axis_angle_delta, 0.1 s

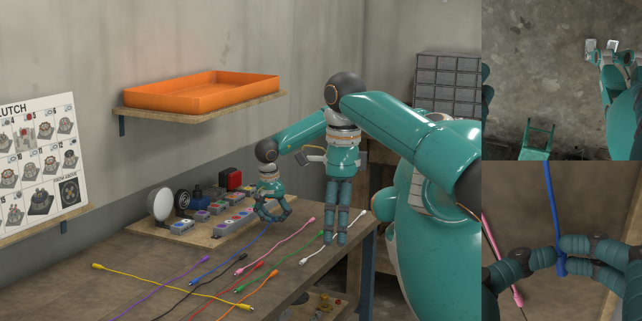R 508 -396 27, -6 -18 -98, 96 -27 -1, 3, tips 0 -12 130, 12 6 130, -12 10 132. L 233 371 325, 0 0 -100, 0 -100 0, 126, tips 0 75 145, 12 -74 147, -12 -74 147. Base. Camera 121 1523 752, 24 -93 -26, -97 -25 0

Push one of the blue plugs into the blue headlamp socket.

right position: 0.6 0.5 1.4; rotation: 0.38 -0.20 -0.90 1.7; gripper: 0.0; thumb: 0.0 1.6 -1.1; index: 0.0 -1.1 -0.7; middle: 0.0 -1.5 -0.9
left position: 0.0 0.0 0.0
base: 0.0 0.0 0.0
